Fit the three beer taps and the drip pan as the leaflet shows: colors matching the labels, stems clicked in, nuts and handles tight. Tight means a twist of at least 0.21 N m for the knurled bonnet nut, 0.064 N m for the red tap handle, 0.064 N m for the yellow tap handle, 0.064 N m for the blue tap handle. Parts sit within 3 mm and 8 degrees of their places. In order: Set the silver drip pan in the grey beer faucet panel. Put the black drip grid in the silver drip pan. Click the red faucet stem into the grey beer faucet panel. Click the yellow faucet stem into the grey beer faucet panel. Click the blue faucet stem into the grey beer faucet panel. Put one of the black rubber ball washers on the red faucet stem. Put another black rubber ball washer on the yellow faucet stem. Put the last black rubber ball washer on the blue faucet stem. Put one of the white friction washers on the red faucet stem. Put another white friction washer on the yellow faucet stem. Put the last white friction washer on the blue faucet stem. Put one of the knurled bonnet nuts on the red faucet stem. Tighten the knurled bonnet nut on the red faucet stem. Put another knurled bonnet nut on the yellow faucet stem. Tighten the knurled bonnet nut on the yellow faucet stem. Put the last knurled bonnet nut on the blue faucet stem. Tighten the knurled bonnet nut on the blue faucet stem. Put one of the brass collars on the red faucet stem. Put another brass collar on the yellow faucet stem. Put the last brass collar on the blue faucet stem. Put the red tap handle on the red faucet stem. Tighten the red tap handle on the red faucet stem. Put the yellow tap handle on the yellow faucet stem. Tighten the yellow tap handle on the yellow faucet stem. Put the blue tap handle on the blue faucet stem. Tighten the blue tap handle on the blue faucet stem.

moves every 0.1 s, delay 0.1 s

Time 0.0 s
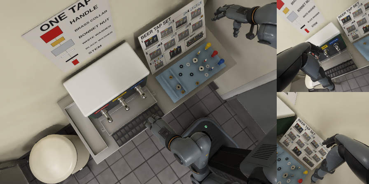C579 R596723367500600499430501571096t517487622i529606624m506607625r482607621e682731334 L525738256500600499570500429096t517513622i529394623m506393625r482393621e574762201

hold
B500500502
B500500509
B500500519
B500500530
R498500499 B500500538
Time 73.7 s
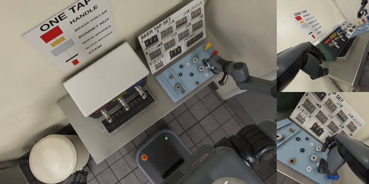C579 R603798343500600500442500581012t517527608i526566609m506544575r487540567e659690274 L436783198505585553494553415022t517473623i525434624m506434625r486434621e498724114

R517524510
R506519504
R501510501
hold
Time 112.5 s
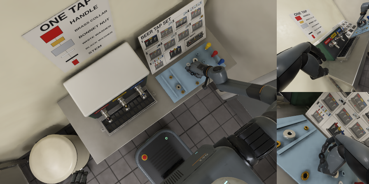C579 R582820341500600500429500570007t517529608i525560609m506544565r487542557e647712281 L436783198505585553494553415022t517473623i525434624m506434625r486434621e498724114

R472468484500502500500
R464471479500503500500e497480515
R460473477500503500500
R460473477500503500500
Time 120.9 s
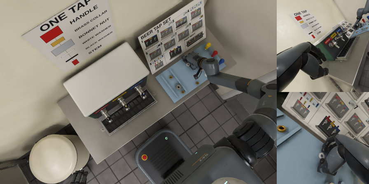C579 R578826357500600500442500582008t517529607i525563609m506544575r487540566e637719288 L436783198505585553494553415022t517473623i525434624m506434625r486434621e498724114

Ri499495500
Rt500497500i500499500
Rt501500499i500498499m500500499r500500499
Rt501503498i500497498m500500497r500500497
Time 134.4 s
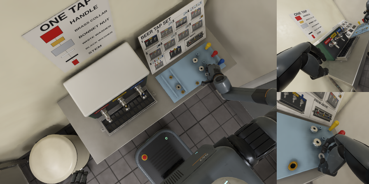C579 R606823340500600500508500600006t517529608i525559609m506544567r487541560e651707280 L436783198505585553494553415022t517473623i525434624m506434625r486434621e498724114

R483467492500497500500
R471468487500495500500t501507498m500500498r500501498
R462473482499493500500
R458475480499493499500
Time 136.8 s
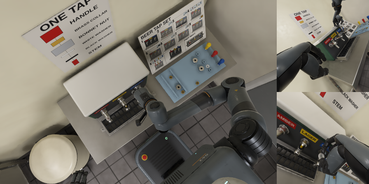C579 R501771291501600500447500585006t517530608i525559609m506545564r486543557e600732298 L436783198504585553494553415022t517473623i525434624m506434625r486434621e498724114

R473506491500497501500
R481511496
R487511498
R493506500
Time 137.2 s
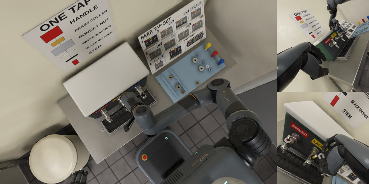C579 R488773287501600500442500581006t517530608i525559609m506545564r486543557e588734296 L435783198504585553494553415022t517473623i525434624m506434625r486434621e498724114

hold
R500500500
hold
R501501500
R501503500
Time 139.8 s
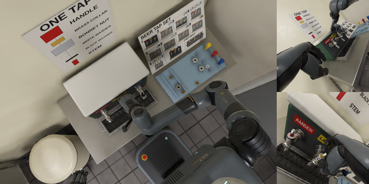C579 R486783286500600500442500582010t517527608i525564609m506543567r487542559e587736295 L436783198505585553494553415022t517473623i525434624m506434625r486434621e498724114

R500491501m500500504r500499505
R501483500t500499500i500501500
R503476501m500501502r500500502
R508474504500502500500t500499500
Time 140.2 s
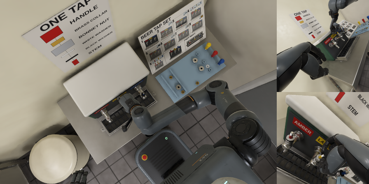C579 R486779286500600500442500582010t517527608i526565609m506543574r487540566e587736295 L435783198505585553494553415022t517473623i525434624m506434625r486434621e498724114

R522483511500506499500
R536495518500509499500e530495505
R544502523500511499500e538493504
R546503525501512498500e540492501
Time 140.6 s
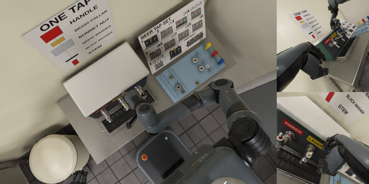C579 R495772291500600500449500586012t517526608i526566609m506544575r487541567e595734297 L435783198505585553494553416022t517473623i525434624m506434625r486434621e498724114

R547503525501512498500e540490499
R546502524501512499500e541488498
R546503524500512498500e540486496
R546505524500512498500e539483495
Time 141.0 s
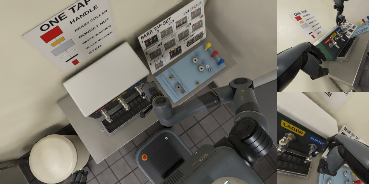C579 R516773301502600501465500594012t517526608i526566609m506544575r487541567e613729296 L436783198505585553494553416022t517473623i525434624m506434625r486434621e498724114

R546507525501511498500e537480495
R545508525501511498500e535479494
R545509525501512499500e532477493
R544511525501512499500e530476493
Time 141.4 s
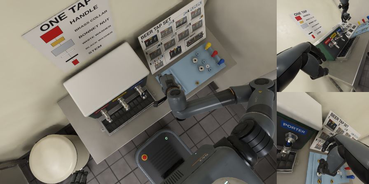C579 R536776312505600500482500598012t517526608i526566609m506544575r487541567e629721294 L436783198505585553494553416022t517473623i525434624m506434625r486434621e498724114

R544513525501511498500e526477493
R544515525501511498500e522477494
R543516525501511499500
R542517525500511499500
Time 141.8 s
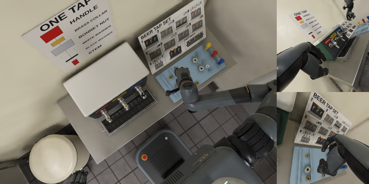C579 R556781322507600501499500600012t517526608i526566609m506544575r487541567e641710291 L436783198505585553494553416022t517473623i525434624m506434625r486434621e498724114

R542519525500510499500
R541520525501510499500
R541520525501511499500e507490496
R541521525501510498500e505492498
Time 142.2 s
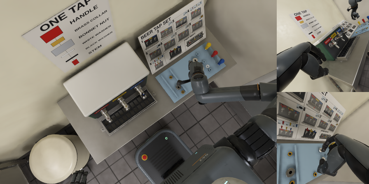C579 R575790333508600500515499599012t517526608i526566609m506544575r487541567e647703287 L436783198505585553494553415022t517473623i525434624m506434625r486434621e498724114

R541521525501510498500
R541522524501510499500
R541522524501510499500
R539522524501510499500
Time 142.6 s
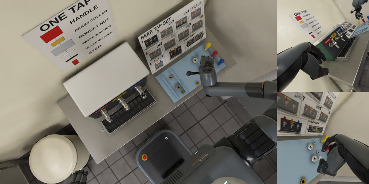C579 R593799344510600499530498595012t517526608i526566609m506544575r487541567e649702286 L436783198505585553494553415022t517473623i525434624m506434625r486434621e498724114

R533526520501509499500e495513499
R525531515500507499500
R514527509
R505520503
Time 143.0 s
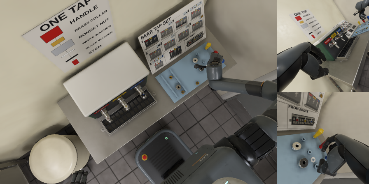C579 R608811352511599498542497591012t517526608i526566609m506544575r487541567e647708285 L436783198504585553494553415022t517473623i525434624m506434625r486434621e498724114

R501510500501500500500
hold
hold
hold
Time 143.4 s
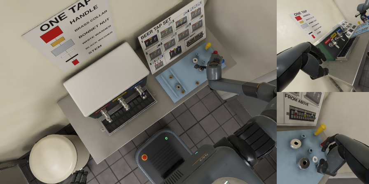C579 R609816353511599498543497590012t517526608i526566609m506544575r487541567e645712284 L436783198505585553494553415022t517473623i525434624m506434625r486434621e498724114

R500509500
R500517500
R499518500
R500516500
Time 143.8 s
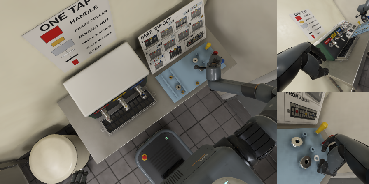C579 R609820353511599498543497590012t517526608i526566609m506544575r487541567e644715284 L436783198504585553494553415022t517473623i525434624m506434625r486434621e498724114

R500514500
R500511500
R500506499
R500502499
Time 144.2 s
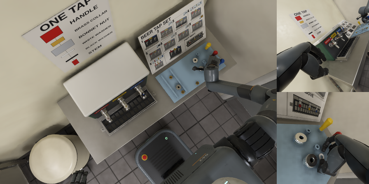C579 R609826353511599499543497590012t517527608i526566609m506544575r487541567e641720283 L436783198504585553494553415022t517473623i525434624m506434625r486434621e498724114

hold
Rt500502500i500497500
Rt500505500i500495500
hold
Ri499495500
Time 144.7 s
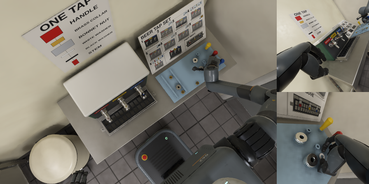C579 R609826353511599499543497590008t517529607i525563609m506544575r487541567e641720283 L436783198505585553494553415022t517473623i525434624m506434625r486434621e498724114

Rt500498500i500499500
Rt501500499i500497498m500500498r500500499
Rt501502499m500500497r500500497
Rt501503499i500497499
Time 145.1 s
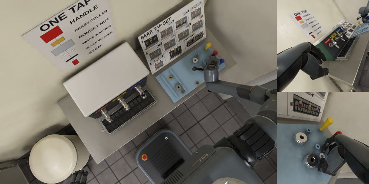C579 R609826353511599499543496590007t517529607i525561609m506544575r487541566e641720283 L436783198505585553494553415022t517473623i525434624m506434625r486434621e498724114

Ri500496499m500500497r500500497
Rt501504499m500500497r500500497
Rm500500497r500500497
Ri500495498m500500497r500500497
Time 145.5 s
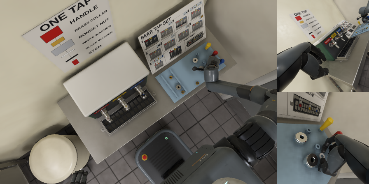C579 R609826353511599499543496590007t517529607i525561609m506544571r487541563e641720283 L436783198505585553494553415022t517473623i525434624m506434625r486434621e498724114

R501497499t501505499m500500497r500500497
R501492499m500500497
R501486501t501506498m500500497r500501498
R498481500e508484505
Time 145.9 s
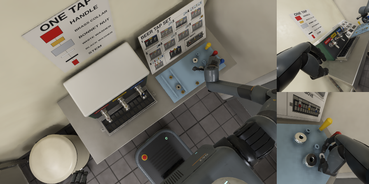C579 R609824353511599499543497590006t517529608i525560609m506544567r487541559e642719283 L436783198505585553494553415022t517473623i525434624m506434625r486434621e498724114

R490474495500497500500m500501498r500501498
R480469488500493500500
R469471482500490500500
R460476478500487500500
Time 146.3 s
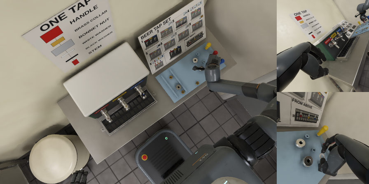C579 R604814351511599499538496592007t516530608i525560609m506545564r487542557e646711284 L436783198505585553494553415022t517473623i525434624m506434625r486434621e498724114

R456478476500486500500e499493505
R456479476499486500500
R456479477499486500500
R457479476500485500500
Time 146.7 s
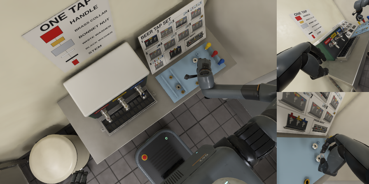C579 R586803341511599502519496598007t516530607i525560609m506545564r487542557e646707286 L436783198504585553494553415022t517473623i525434624m506434625r486434621e498724114

R456478476500485500500
R456479475500486500500e491506508
R456479476500486500500
R457479476499486500500
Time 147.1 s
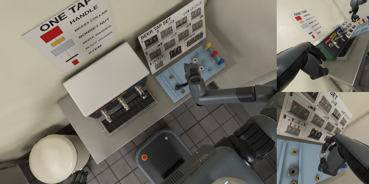C579 R567794331510599504497496600006t517530607i525560609m506545564r487542557e644709288 L436783198504585553494553415022t517473623i525434624m506434625r486434621e498724114

R456479476499486500500
R456479476500486500500
R457479476500486500500e479513510
R457478476500486500500e477512511
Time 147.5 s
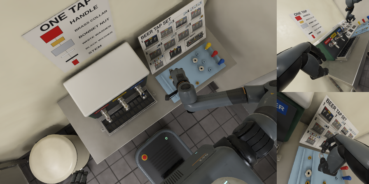C579 R547785320509599506476496597006t517530607i525560609m506545564r487542557e637716291 L436783198504585553494553415022t517473623i525434624m506434625r486434621e498724114

R456478476499485500500e474514511
R456479476499485500500e471515510
R457479477500486500500e469514510
R460482478500487501500e468513508
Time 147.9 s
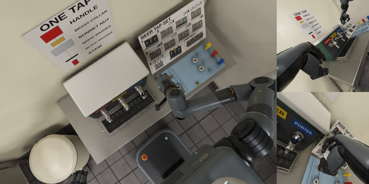C579 R528775310508599508455497589006t517530607i525560609m506545564r487542557e626722296 L436783198505585553494553415022t517473623i525434624m506434625r486434621e498724114

R466491483500491501500e471512506
R472501489499494500500
R479508494499497500500
R485510498
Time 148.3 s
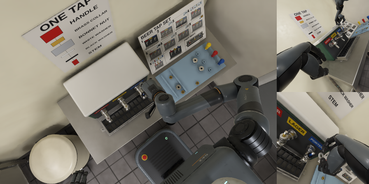C579 R513771303507599509442497582006t517530607i525560609m506545564r487542557e612727299 L435783198505585553494553415022t517473623i525434624m506434625r486434621e498724114

R493507500
R498502500
hold
hold
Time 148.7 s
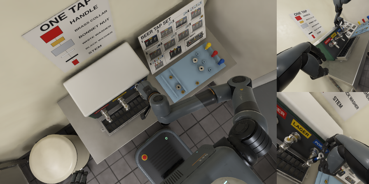C579 R508774303507599509442497581006t517530607i525560609m506545564r487542557e609729298 L435783198505585553494553415022t517473623i525434624m506434625r486434621e498724114

R501502500
R502504501
R502505501
R501504501
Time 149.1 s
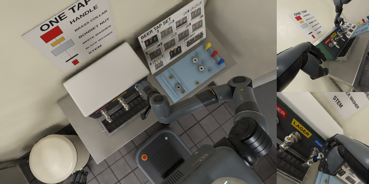C579 R509775303506599508442497581006t517530607i525560609m506545564r487542557e609729298 L435783198505585553494553415022t517473623i525434624m506434625r486434621e498724114

R500504500
R500504500
R500503500
hold
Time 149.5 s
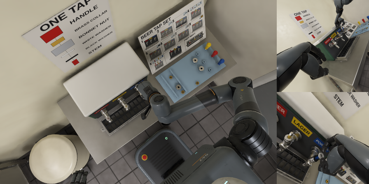C579 R509777303506599509442497581006t517530607i525560609m506545564r487542557e609730298 L436783198505585553494553415022t517473623i525434624m506434625r486434621e498724114

hold
hold
R501504499
R501508499
R500510500
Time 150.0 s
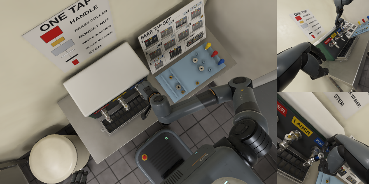C579 R509778303506599509442497581006t517530607i525560609m506545564r487542557e610730297 L436783198505585553494553415022t517473623i525434624m506434625r486434621e498724114

R500511500
R500511500
R500508500i500496499r500501500
Rt501501500i500499500
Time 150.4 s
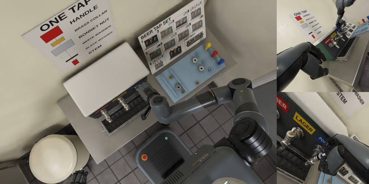C579 R509782302507599509442497581006t517530607i525560608m506545564r487542557e610731296 L435783198505585553494553415022t517473623i525434624m506434625r486434621e498724114

R501501500t500499500i500500499r500499500
Rt500498500i500501500r500499500
Rt499497500i500502500
Rt500498500i500502500
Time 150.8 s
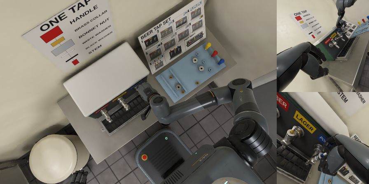C579 R509783302506599509442497581007t517530607i525561608m506545564r487542557e610731296 L436783198505585553494553415022t517473623i525434624m506434625r486434621e498724114

R500498500i500503500m500499504r500499503
R500492500m500499507r500499505
R500485500m500498507r500500507e499495505
R500479500m500500506r500499506e499493507
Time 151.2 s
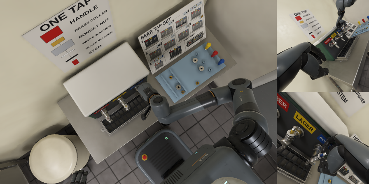C579 R509782302506599509442497581010t517528607i525564608m506544568r487541559e610731296 L436783198505585553494553415022t517473623i525434624m506434625r486434621e498724114

R502474501m500500504r500500505
R510472503498500501500
R519472505496500502500m500500502
R525474507495500503500m500500501r500500501
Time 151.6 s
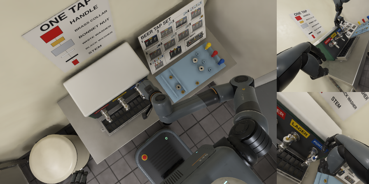C579 R511771303505600507442497581010t517528607i526564608m506544574r487540566e612727299 L435783198505585553494553415022t517473623i525434624m506434625r486434621e498724114

R526476507496500504500
R521482505497500503500
R513488503497500501500
R505494502e508490502
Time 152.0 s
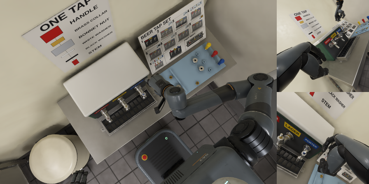C579 R521761305500600501442499581010t517528607i526564608m506544575r487540567e625719298 L436783198505585553494553416022t517473623i525434624m506434625r486434621e498724114

R501498501500500500500e502494502
hold
hold
Ri500501501
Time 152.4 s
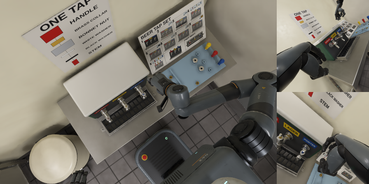C579 R522759306500600500442500581010t517528607i526564608m506544575r487540567e627716299 L435783198505585553494553415022t517473623i525434624m506434625r486434621e498724114

Rt500497504i500505506m500500504
Rt500487513i501517515m500505522
Rt500474516i503532515m500527542
Rt500465510i503532508m500552543
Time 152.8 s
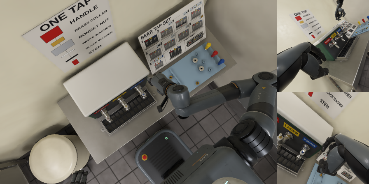C579 R523759306500600500442500581017t517524613i526571617m506544582r487540567e627716299 L436783198504585553494553415022t517473623i525434624m506434625r486434621e498724114

Ri502523500m500552526
Rm500537507
Rt500494498m500518500
hold
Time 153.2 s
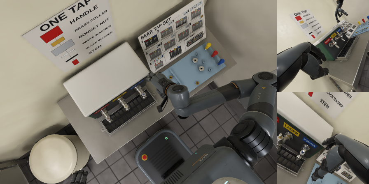C579 R522759306500600500442500581095t517490623i529604624m506599625r487540567e627716299 L436783198505585553494553415022t517473623i525434624m506434625r486434621e498724114

hold
hold
hold
R507505504t500510502i500498501m500498500
R516510509t500515502i499492501m500492500
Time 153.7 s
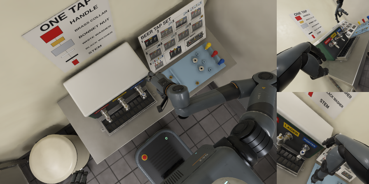C579 R522759306500600500442500581096t516487622i529604624m506607625r487540567e627716299 L436783198505585553494553415022t517473623i525434624m506434625r486434621e498724114

R527515516t500517502i499489501m500489500
R536520521t500513501i499489500m500489500
R541523524t500512500i499491499m500488500
R542524525t500513500i499491500m500488500e528461489
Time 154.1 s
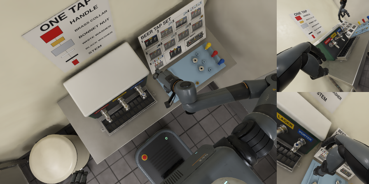C579 R533766312500600500442500581073t517504624i528592625m506596625r487540567e638708295 L435783198505585553494553415022t517473623i525434624m506434625r486434621e498724114

R542525525t500509500i499490500m500488500
R542525525i499489500m500488500
R542524525i499490500m500488500
R542524525t500502500i500495500m500495500
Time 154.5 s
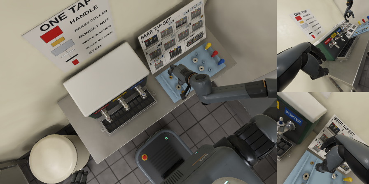C579 R552777322500600500442500581048t517516624i527580625m506581625r487540567e648692290 L436783198505585553494553416022t517473623i525434624m506434625r486434621e498724114

R543525525i500496500m500496500
R543525525t500504500
R542525525t500503499i500497499m500497499
R542525525i500499500m500499500
